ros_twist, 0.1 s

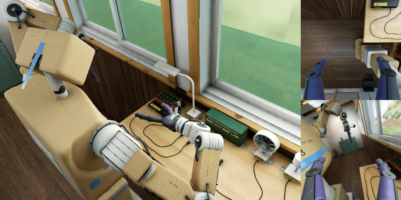R 290 -107 323, -4 100 -7, 94 1 -35, 126, tips 0 -74 146, 0 74 147. L 278 342 296, 0 0 -100, 0 -100 0, 126, tips 0 75 146, 0 -74 147. Base. Camera -181 -715 1058, 46 59 -66, 71 -69 -13

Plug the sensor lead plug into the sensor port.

right_twist: {linear: {x: 0.035, y: -0.036, z: -0.066}, angular: {x: -0.17, y: 0.09, z: -0.26}}
right_gripper: {position: 0.126}
right_thumb: {thumb_x: 0.000, thumb_y: 0.020, thumb_z: 0.000}
right_index: {index_x: 0.000, index_y: -0.020, index_z: 0.000}
left_twist: {linear: {x: 0.000, y: 0.000, z: 0.000}, angular: {x: 0.00, y: 0.00, z: 0.00}}
left_gripper: {position: 0.126}
left_thumb: {thumb_x: 0.000, thumb_y: 0.000, thumb_z: 0.000}
left_index: {index_x: 0.000, index_y: 0.000, index_z: 0.000}
cmd_vel: {linear: {x: 0.000, y: 0.000}, angular: {z: 0.00}}
